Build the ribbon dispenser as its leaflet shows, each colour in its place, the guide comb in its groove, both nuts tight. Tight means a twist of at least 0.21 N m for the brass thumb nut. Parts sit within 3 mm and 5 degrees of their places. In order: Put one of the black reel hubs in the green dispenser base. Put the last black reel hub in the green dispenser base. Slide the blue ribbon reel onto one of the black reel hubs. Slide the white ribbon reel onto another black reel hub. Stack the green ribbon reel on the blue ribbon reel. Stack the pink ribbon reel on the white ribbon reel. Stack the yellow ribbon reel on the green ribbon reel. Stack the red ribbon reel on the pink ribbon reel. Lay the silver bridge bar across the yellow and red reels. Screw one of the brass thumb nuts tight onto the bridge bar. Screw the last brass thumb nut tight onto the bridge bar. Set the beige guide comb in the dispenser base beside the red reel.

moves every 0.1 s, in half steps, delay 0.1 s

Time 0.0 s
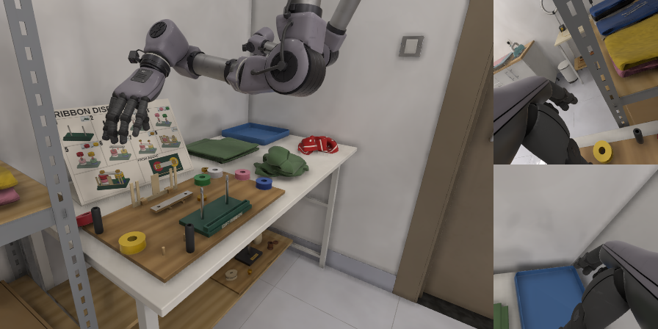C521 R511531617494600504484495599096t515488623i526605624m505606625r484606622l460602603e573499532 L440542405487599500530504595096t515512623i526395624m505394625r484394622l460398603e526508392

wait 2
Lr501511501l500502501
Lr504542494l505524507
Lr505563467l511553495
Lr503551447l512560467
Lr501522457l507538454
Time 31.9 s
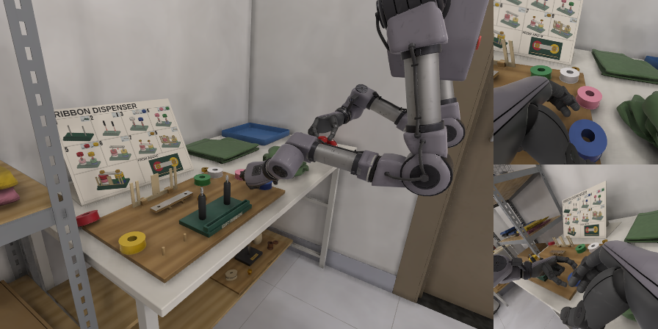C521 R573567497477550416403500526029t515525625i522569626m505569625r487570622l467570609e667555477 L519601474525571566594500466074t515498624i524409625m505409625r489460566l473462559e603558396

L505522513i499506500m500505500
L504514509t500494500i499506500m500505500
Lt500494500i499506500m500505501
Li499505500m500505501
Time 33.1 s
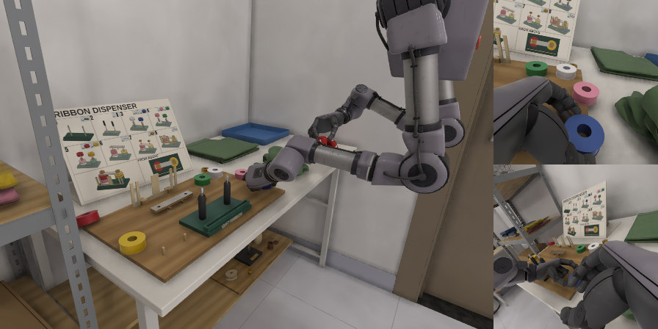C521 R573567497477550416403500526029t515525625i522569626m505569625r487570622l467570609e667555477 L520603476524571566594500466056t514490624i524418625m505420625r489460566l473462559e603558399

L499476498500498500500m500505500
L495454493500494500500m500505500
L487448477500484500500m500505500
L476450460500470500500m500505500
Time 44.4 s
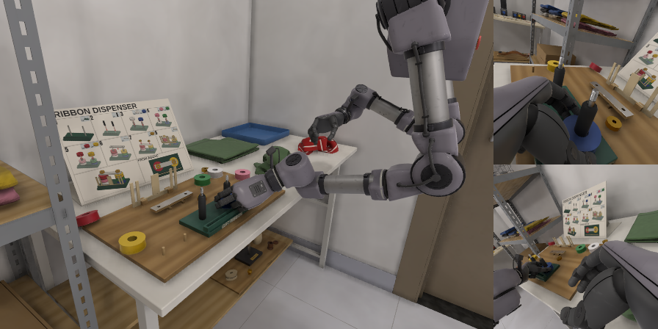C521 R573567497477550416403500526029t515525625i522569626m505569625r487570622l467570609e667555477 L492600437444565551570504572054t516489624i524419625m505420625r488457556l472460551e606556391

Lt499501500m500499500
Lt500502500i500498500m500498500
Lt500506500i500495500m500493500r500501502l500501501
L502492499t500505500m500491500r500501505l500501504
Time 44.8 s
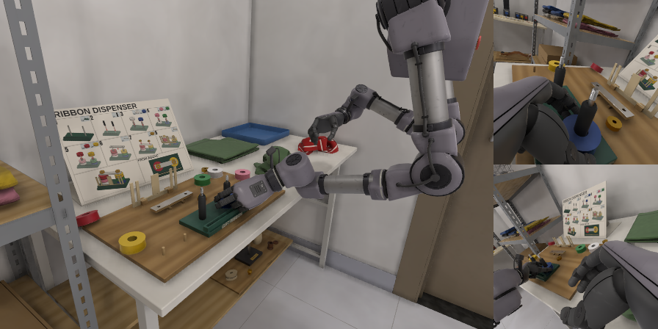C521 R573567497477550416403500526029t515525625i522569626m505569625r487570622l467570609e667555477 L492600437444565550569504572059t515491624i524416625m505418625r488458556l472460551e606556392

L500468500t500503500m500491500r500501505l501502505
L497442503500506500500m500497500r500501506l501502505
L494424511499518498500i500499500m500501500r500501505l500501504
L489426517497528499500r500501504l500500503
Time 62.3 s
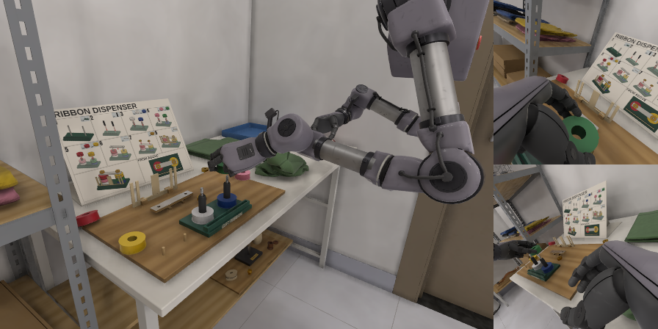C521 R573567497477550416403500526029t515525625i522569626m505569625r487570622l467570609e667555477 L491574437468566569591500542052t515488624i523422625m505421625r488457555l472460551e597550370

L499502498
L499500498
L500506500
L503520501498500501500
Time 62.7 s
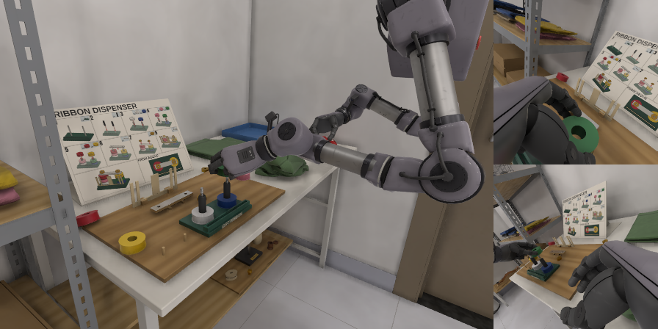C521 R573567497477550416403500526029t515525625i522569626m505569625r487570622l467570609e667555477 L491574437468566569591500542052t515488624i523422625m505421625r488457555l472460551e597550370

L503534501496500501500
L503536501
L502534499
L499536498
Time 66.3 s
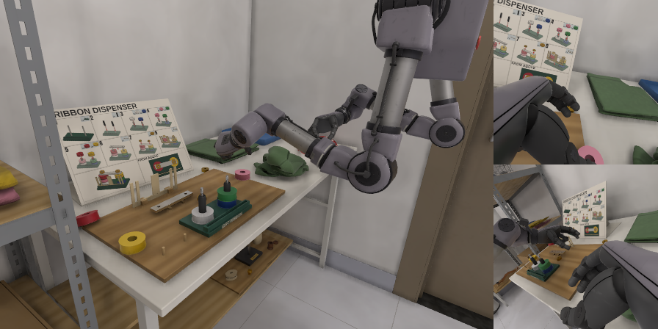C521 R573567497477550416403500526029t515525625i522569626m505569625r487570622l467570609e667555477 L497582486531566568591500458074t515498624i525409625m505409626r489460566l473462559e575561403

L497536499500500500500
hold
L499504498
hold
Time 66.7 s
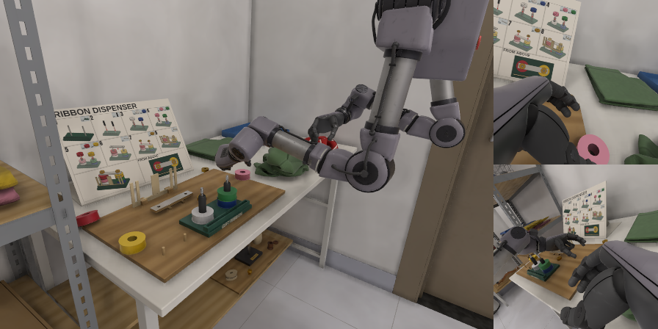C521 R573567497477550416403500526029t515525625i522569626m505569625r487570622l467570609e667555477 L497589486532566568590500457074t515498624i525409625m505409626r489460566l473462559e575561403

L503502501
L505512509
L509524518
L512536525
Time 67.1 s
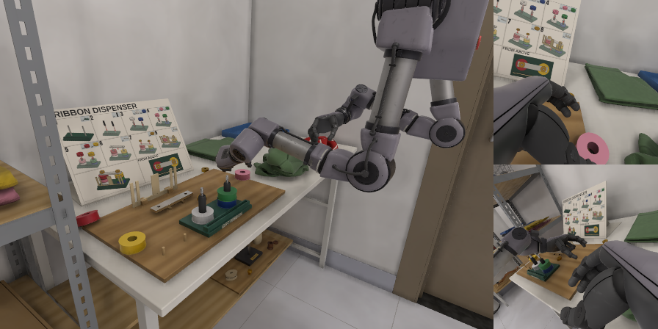C521 R573567497477550416403500526029t515525625i522569626m505569625r487570622l467570609e667555477 L498591488532566568590500457074t515498624i525409625m505409626r489460566l473462559e576561405

L513542529
L512540525
L510532520t500498500i500502500m500501500
L508526516t500495500i500505500m500505500
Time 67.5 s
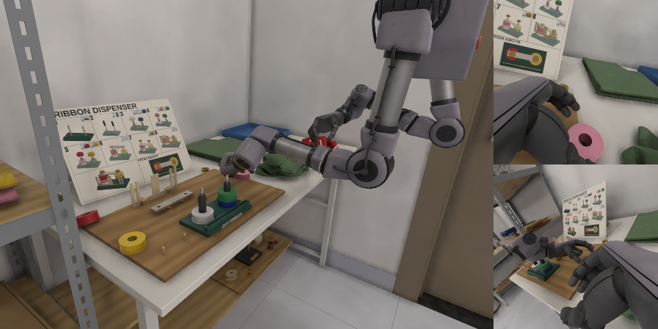C521 R573567497477550416403500526029t515525625i522569626m505569625r487570622l467570609e667555477 L500599493532566568590500457074t515498624i525409625m505409626r489460566l473462559e579561411

L508522514t500495500
L504514511t500495500i500505500m500505500
L501506504t500495500i500505500m500505500
Lt500495500i500505500m500505500
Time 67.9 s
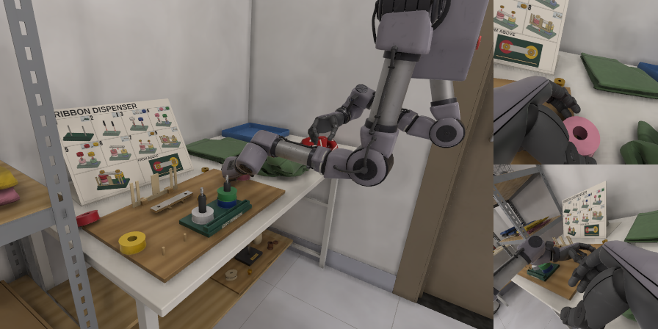C521 R573567497477550416403500526029t515525625i522569626m505569625r487570622l467570609e667555477 L501602495532566568590500457060t515491624i524417625m505416626r489460566l473462559e579561413

Lt500495500i500505500m500505500
Lt500495500i500505500m500505500
Lt500501500i500505500m500505500
Lt500499500i500501500m500501500
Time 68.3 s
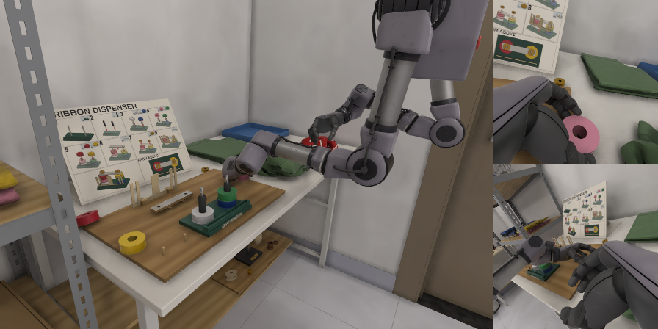C521 R573567497477550416403500526029t515525625i522569626m505569625r487570622l467570609e667555477 L501602495532566568591500458054t515490624i523421625m505420626r489460566l473462559e579561413

Lt501493500i500501500m500502499r500500499l500500499
Lt501486499i500503500m500503499r500500497l500500497
L500498500t501485499i500505500m500506499
Lr500500497
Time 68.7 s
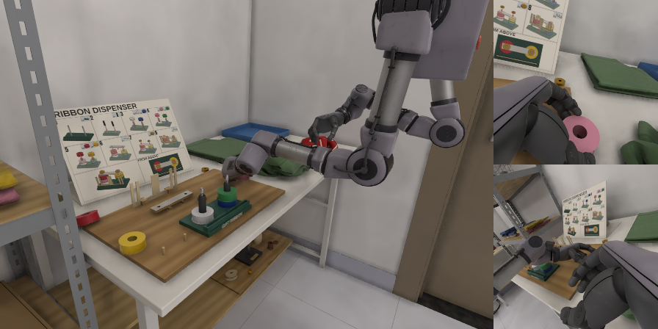C521 R573567497477550416403500526029t515525625i522569626m505569625r487570622l467570609e667555477 L501602495532566568591500458052t515487624i523420626m505419626r489460563l473462557e579561413

L499486498t501487498i499508499m500508498r500500497l500500498
L499464496500498500500l500500498
L493450475500490500500r500500497l500500498
L485446446500480500500l500499498
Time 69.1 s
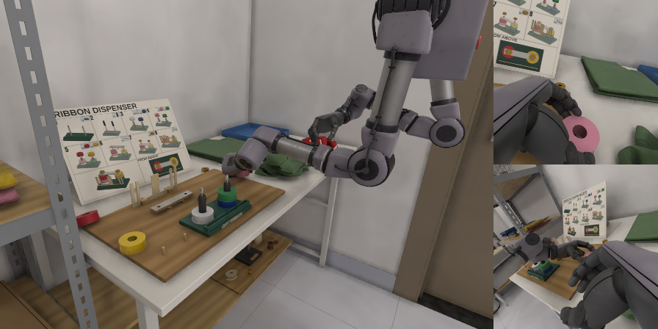C521 R573567497477550416403500526029t515525625i522569626m505569625r487570622l467570609e667555477 L500594492528566570593500462052t515488624i523421625m505420625r489460560l473462554e581561412

L480446420500472500500t500486499r500499497l500499498
L476448411500468500500
L474448411502466499500m500507499r500499498l500499498
L475448413502466499500
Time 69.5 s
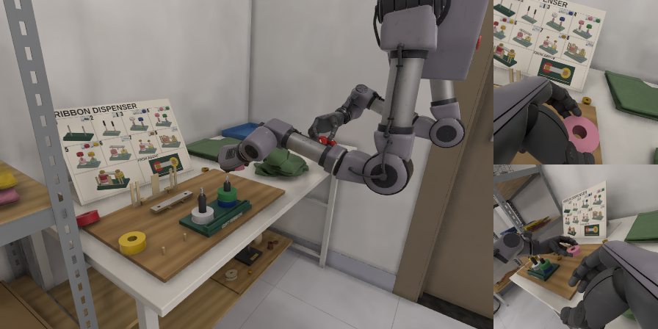C521 R573567497477550416403500526029t515525625i522569626m505569625r487570622l467570609e667555478 L495585475514566574598500482052t514488624i523421625m505420625r488459557l473461552e585560397

L476448411500466500500
L476450411500466500500t502486498r500499499l500499499
L474448409500466500500
L474448411500466500500
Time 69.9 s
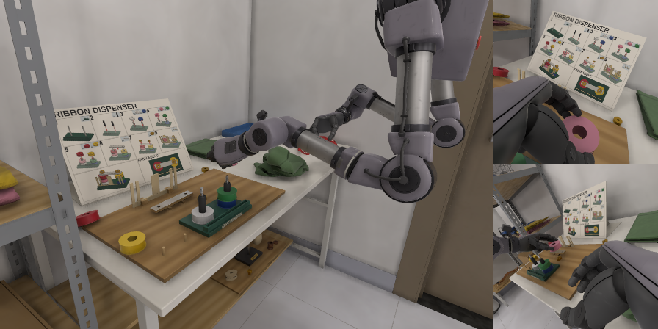C521 R573567497477550416403500526029t515525625i522569626m505569625r487570622l467570609e667555478 L489573456495566575600500507052t514488624i523421625m505420625r488458556l472460551e585556378

L474448411500464500500
L475450413501464502500
L474450411499466503500
L474454411498466501500
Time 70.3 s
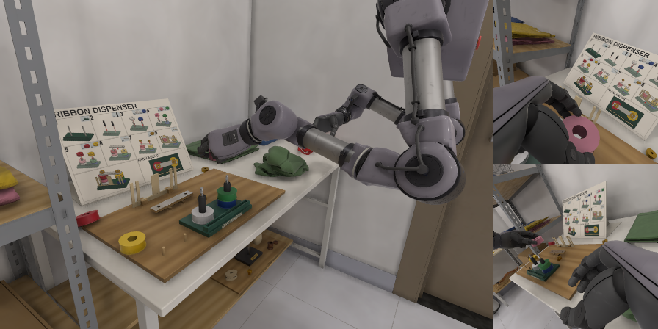C521 R573567497478550416403500526029t515525625i522569626m505569625r487570622l467570609e667555478 L483561435474566570594500534052t515488624i523421625m505420625r488457556l472460551e578542355

L472468410500466500500
L471494408500464500500
L475524424501470502500
L486550452501482502500
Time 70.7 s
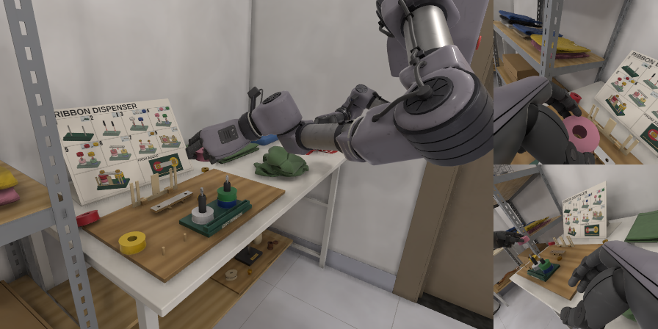C521 R572567496477550416403500526029t515525625i522569626m505569625r487570622l467570609e667555478 L477561418459566563584500554052t515488624i523421625m505420625r488457556l472460551e563516336

L494568474500488500500
L497564486
L498550494
L499530496
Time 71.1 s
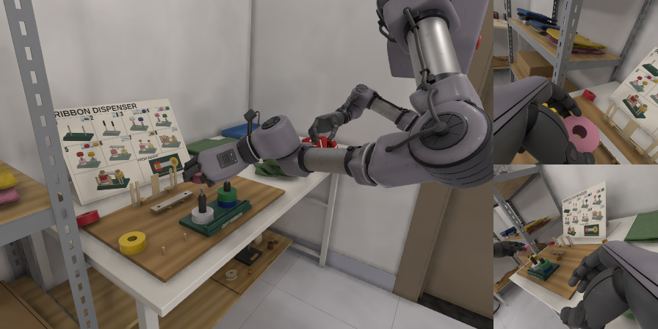C521 R573567497477550416403500526029t515525625i522569626m505569625r487570622l467570609e667555477 L476573415457566562582500557052t515488624i523421625m505420625r488457556l472460551e576531344

hold
hold
hold
L500500500
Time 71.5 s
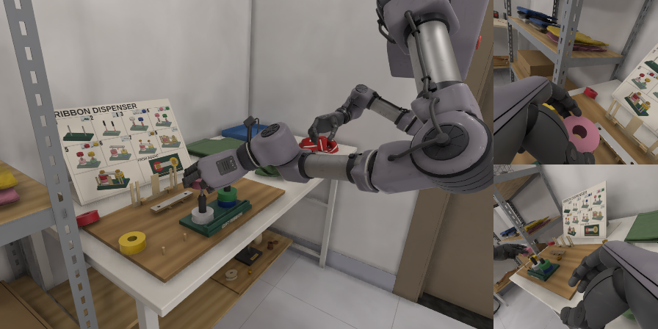C521 R573567497477550416403500526029t515525625i522569626m505569625r487570622l467570609e667555477 L476574415457566562582500557052t515488624i523421625m505420625r488457556l472460551e577532345

L500502500
L501516502
L503532503
L505536502
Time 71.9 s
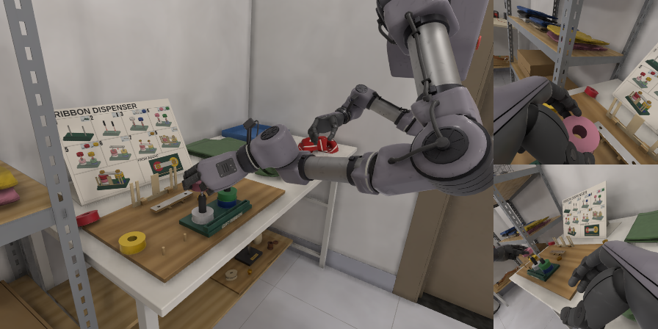C521 R573567497477550416403500526029t515525625i522569626m505569625r487570622l467570609e667555477 L477578415457566562582500557052t515488624i523421625m505420625r488457556l472460551e579536348

L503536501
L499536498
L500538500
L500540500
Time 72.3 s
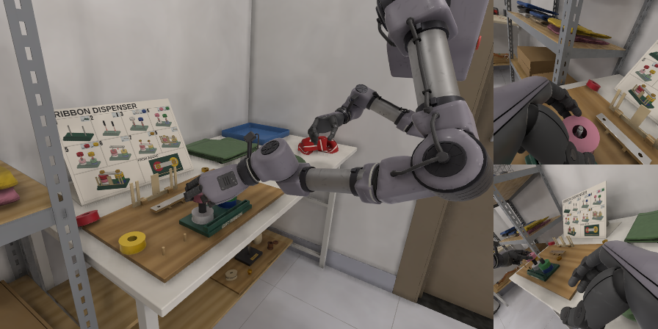C521 R573567497477550416403500526029t515525625i522569626m505569625r487570622l467570609e667555477 L477586416457566562582500557052t515488624i523421625m505420625r488457556l472460551e583541353

L500540500
L500536500
L500526500t501489499i500505499m500506499
L502514499500498500500t500496500i500502500m500502500
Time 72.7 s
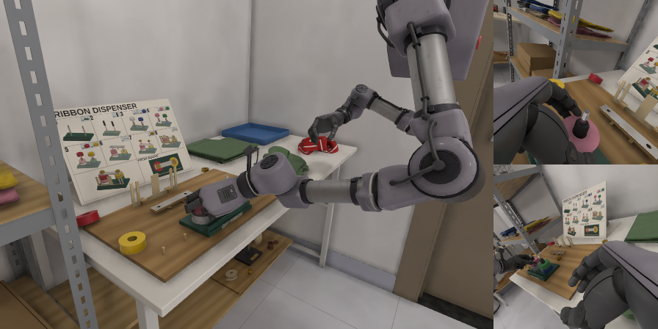C521 R573567497477550416403500526029t515525625i522569626m505569625r487570622l467570609e667555477 L477593416457566562582500557052t515488624i523421625m505420625r488457556l472460551e585544358

L502504499498496501500t500501500i500499500m500499500
hold
L501500502500498500500t500501500i500499500m500499500
L500500500i500499500m500499500
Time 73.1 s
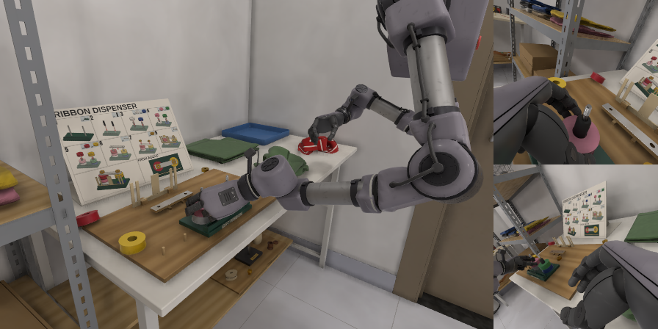C521 R573567497477550416403500526029t515525625i522569626m505569625r487570622l467570609e667555477 L477594416455566560581501559055t515489624i524420625m505419626r488457556l472460551e585545359

Lt500503500i500497500m500497500
Lt500505500i501493500m500494500r500501502l500501502
L500492500r500501505l501502505
L500472500t500502500r500501505l501503506
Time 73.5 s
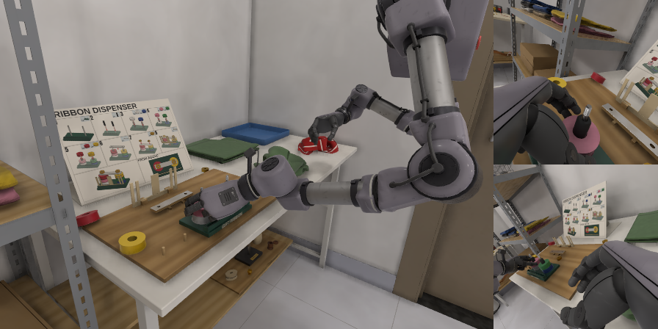C521 R573567497477550416403500526029t515525625i522569626m505569625r487570622l467570609e667555477 L477593416455566560581501559065t515494624i524413626m505413626r488458558l473461553e585545359

L497446497i500499500r500501506l500502505
L492420490r500501505l500500504
L481416479500498500500t501502500i500498500m500498500r500501504
L460438458500496500500t501504500i500496500m500496500
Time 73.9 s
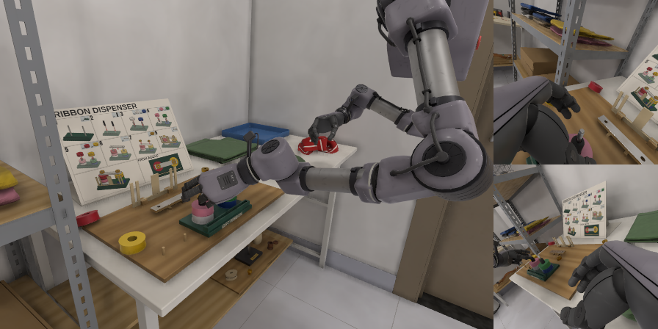C521 R573567497477550416403500526029t515525625i522569626m505569625r487570622l467570609e667555478 L475579413455566560580501560067t515494624i524412626m505412626r489460565l473462559e578535348

L444470438500494500500l500500501
L436498428500488500500t500502500
L434516425500482500500
L435524426501474502500
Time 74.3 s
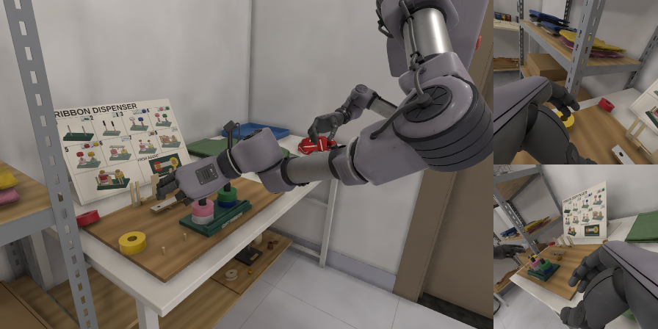C521 R573567497477550416403500526029t515525625i522569626m505569625r487570622l467570609e667555477 L460577397449566555574501568074t515498624i525409626m505409626r489460566l473462560e563520338

L436528428501470502500
L443536436500470500500
L456544448499474498500
L476548471500482500500
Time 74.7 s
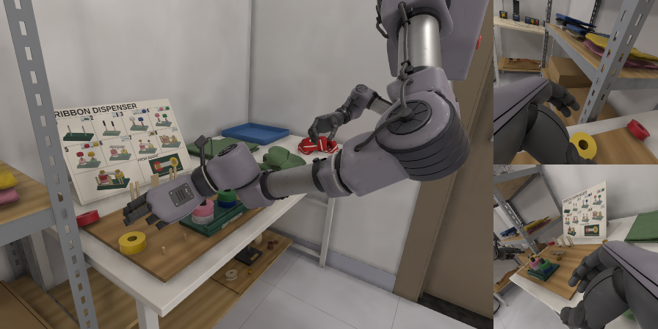C521 R573567497477550416403500526029t515525625i522569626m505569625r487570622l467570609e667555477 L449585384439566545559500581074t515498624i525409626m505409626r489460566l473462560e562529345

L492542490500492500500
L499524498
L500506500
hold
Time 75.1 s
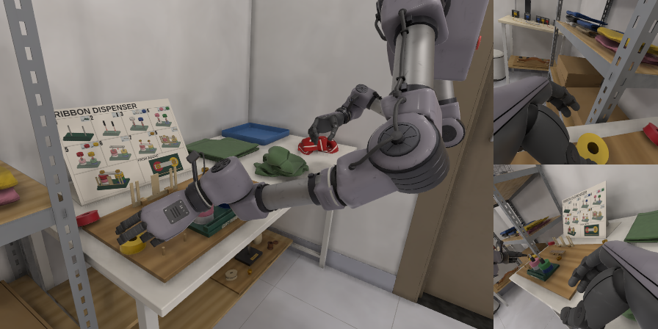C521 R573567497477550416403500526029t515525625i522569626m505569625r487570622l467570609e667555477 L448589383438566543558500582074t515498624i525409626m505409626r489460566l473462560e563535350

hold
L492514507
L483528511
L477538518
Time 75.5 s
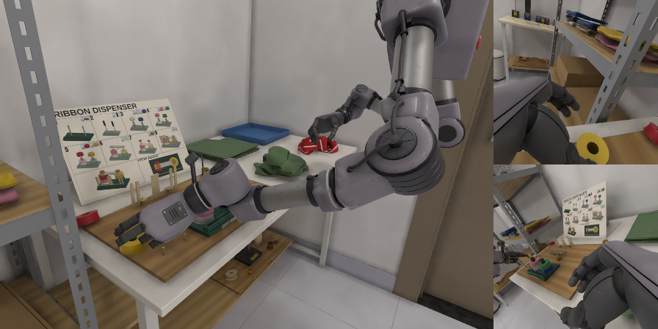C521 R573567497477550416403500526029t515525625i522569626m505569625r487570622l467570609e667555477 L446593384438566544558500582074t515498624i525409626m505409626r489460566l473462560e562538354

L475542518
L479538517
L484530513t500497500i500501500m500502500
L487526509t500494500i500505500m500505500
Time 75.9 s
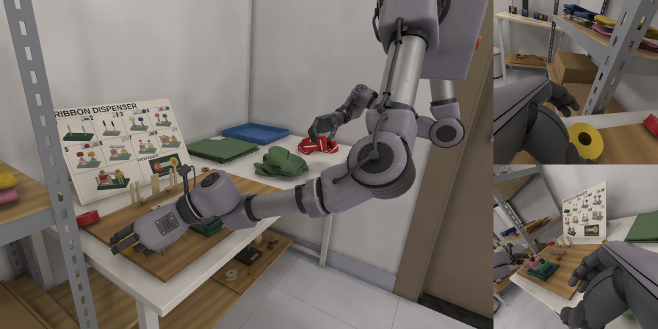C521 R573567497477550416403500526029t515525625i522569626m505569625r487570622l467570609e667555477 L442600388438566544558500582072t515496624i525409625m505410626r489460566l473462560e560545364

L488522509t500494500
L493512505t500494500i500505500m500505500
Lt500495500i500505500m500505500
L500500500t500495500i500505500m500505500
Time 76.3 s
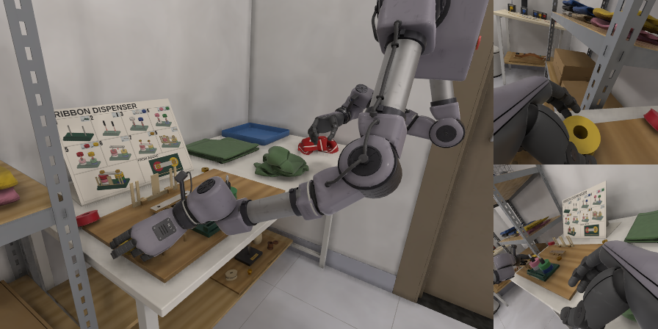C521 R573567497477550416403500526029t515525625i522569626m505569625r487570622l467570609e667555477 L440603389438566544558500582060t515490624i524415625m505415626r489460566l473462560e559547368

L500500500t500496500i500505500m500505500
Lt500496500i500505500m500505500
Lt500501500i500505500m500501500
Lt500499500i500501500m500501499
Lt500493500i500502500m500503499r500500499l500500499
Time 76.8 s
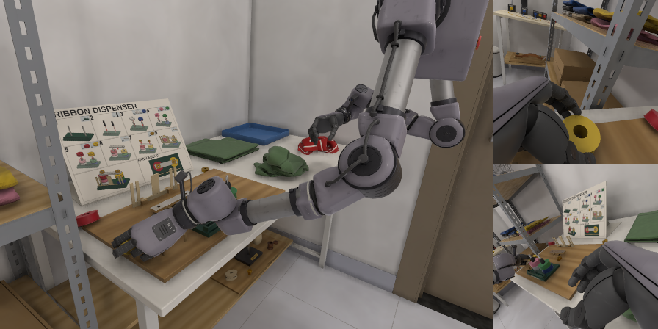C521 R573567497477550416403500526029t515525625i522569626m505569625r487570622l467570609e667555477 L440603389438566543558500582055t515489624i523420626m505419625r489460565l473462560e558547368

Lt500486499i500503500m500506499r500500497l500500497
L500498500t501485499i500505500m500506499
Li500507499m500507499r500500497
L500482500m500508499r500500497l500500498
L501458502l500500498
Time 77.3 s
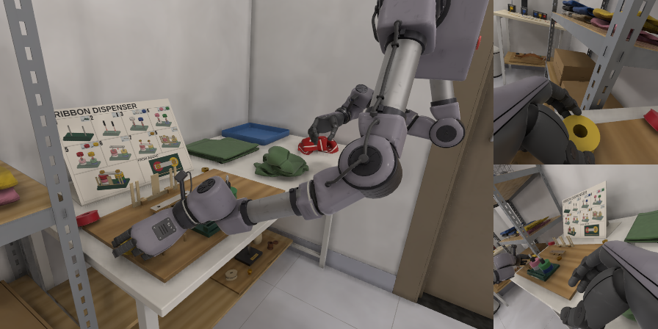C521 R573567497477550416403500526029t515525625i522569626m505569625r487570622l467570609e667555477 L440601389438566543558500582052t515487625i523420625m505419625r489460561l473462556e559547367

L510432509r500500497l500500498
L526416524500502500500t501486498r500499497l500500498
L547420544500504500500
L564440561500506500500r500499498l500499498
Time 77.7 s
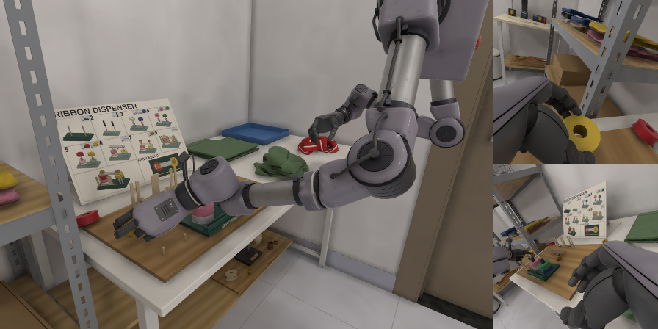C521 R573567497477550416403500526029t515525625i522569626m505569625r487570622l467570609e667555478 L444587392439566544558500581052t515487625i523420625m505420626r488459558l473462554e562541358

L574452570500508500500
L577458571500508500500
L577458573500508500500r500499499l500499498
L577458573502508499500
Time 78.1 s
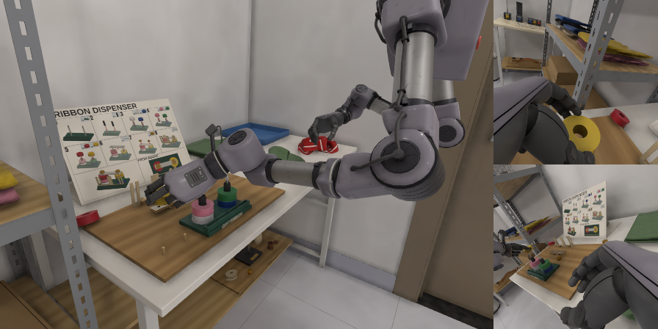C521 R573567497478550416403500526029t515525625i522569626m505569625r487570622l467570609e667555477 L462576409441566547563501578052t515487624i523420625m505420626r488458557l473461552e572544358

L577458573502510499500
L577458571500510500500
L577460573500508500500
L578462575501508502500
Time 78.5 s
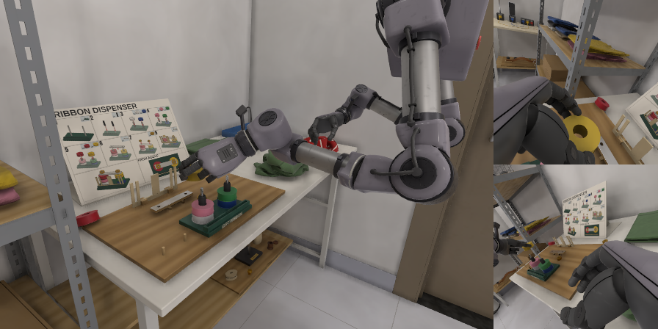C521 R573567496478550416403500526029t515525625i522569626m505569625r487570622l467570609e667555477 L476568422444566550567500574052t515487624i523420625m505420626r488458556l472460551e588553373

L572488569501508502500
L561526558500506500500
L540550536502504499500
L517552515
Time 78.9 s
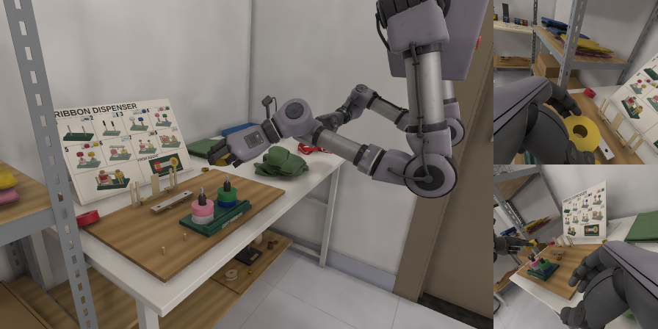C521 R573567497478550416403500526029t515525625i522569626m505569625r487570622l467570609e667555477 L491568436446566552570500572052t515487624i523420625m505420626r488458556l472460551e607556396

L503536501
L499514498500502500500
hold
hold
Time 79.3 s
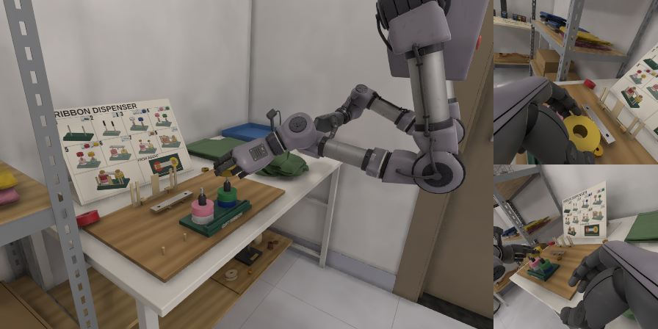C521 R573567497477550416403500526029t515525625i522569626m505569625r487570622l467570609e667555477 L492574437447566553571500571052t515487624i523420625m505420626r488458556l472460551e608556394

L501516502497500497500
L501534504494500496500
L501538504
L502534499
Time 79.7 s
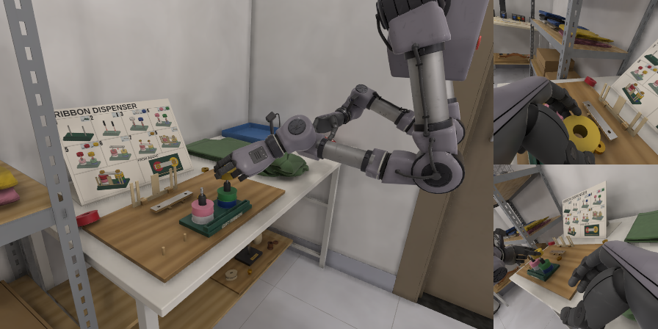C521 R573567497477550416403500526029t515525625i522569626m505569625r487570622l467570609e667555477 L492579437448568552571501571052t515487624i523420625m505420626r488458556l472460551e608556395

L501532497
L500530500
L500526500
L500524500t501490499i500505500m500506499l500499500
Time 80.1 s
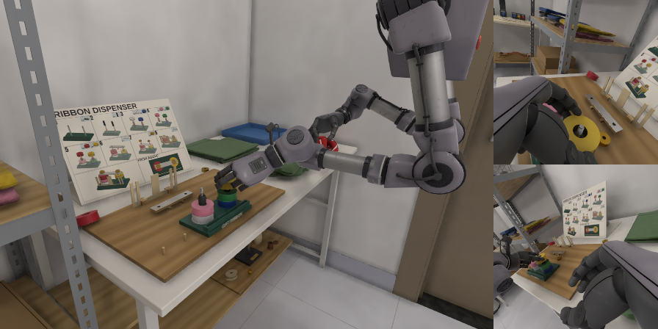C521 R573567497477550416403500526029t515525625i522569626m505569625r487570622l467570609e667555477 L492586437448568551571501571052t515487624i523420625m505420626r488458556l472460551e608556394

L500514500500498500500t500497500i500502500m500502500
L501504502500496500500t500501500i500499500m500499500l500501500
Ll500501500
Li500499500m500499500
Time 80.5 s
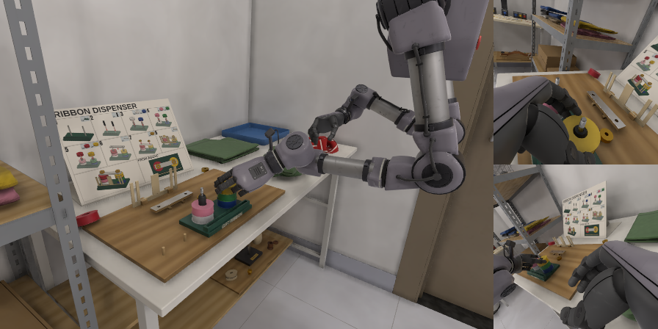C521 R573567497477550416403500526029t515525625i522569626m505569625r487570622l467570609e667555477 L492588437447568551570501572055t515488624i524419625m505418626r488458556l472461551e608556395

Lt500501500i500499500m500499500
Lt500503500i500497500m500497500
Lt500507500i501494500m500494500r500501503l500501502
L500488500t500505500m500495500r500501505l500501504
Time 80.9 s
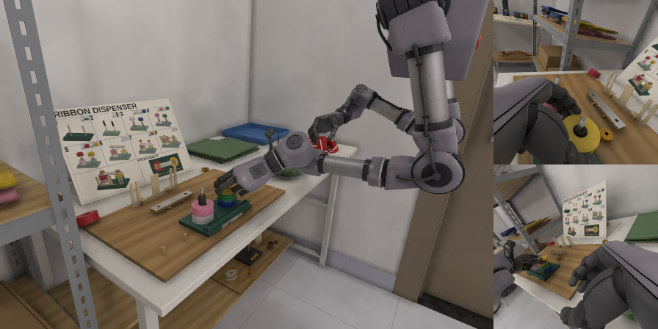C521 R573567497477550416403500526029t515525625i522569626m505569625r487570622l467570609e667555477 L492588437447568551570501572064t515493624i524414626m505414626r488458558l473461552e608556395

L500472500i500497500r500501505l500501506
L500452500r500501506l500501505
L500438500r500501505l500501504
L500440500l500500503
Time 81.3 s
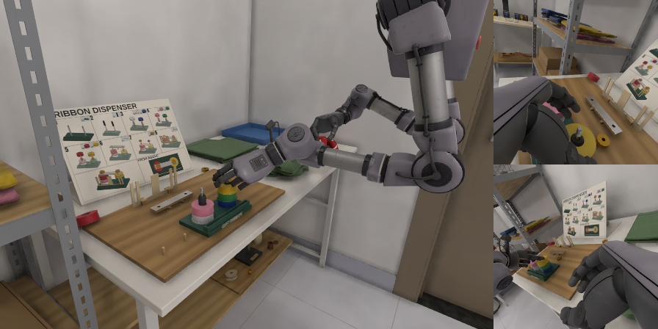C521 R573567497477550416403500526029t515525625i522569626m505569625r487570622l467570609e667555477 L492579437447568551570501572067t515494624i524413626m505412626r489460564l473463558e609556396

L500452500r500500502l500500502
L500472500
L500488500
L500498500500498500500
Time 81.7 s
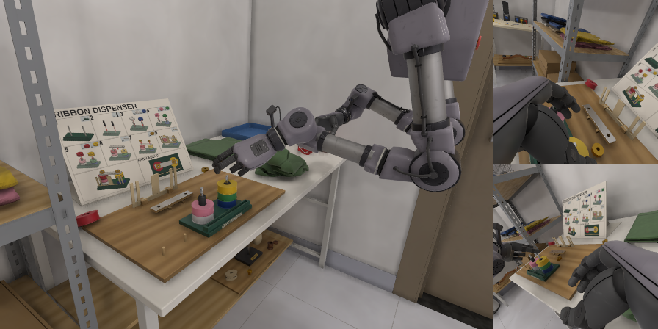C521 R573567497477550416403500526029t515525625i522569626m505569625r487570622l467570609e667555477 L492572437447568551570501572067t515494624i524413626m505412626r489460566l473463559e609556398

hold
hold
B502505500
B506517500
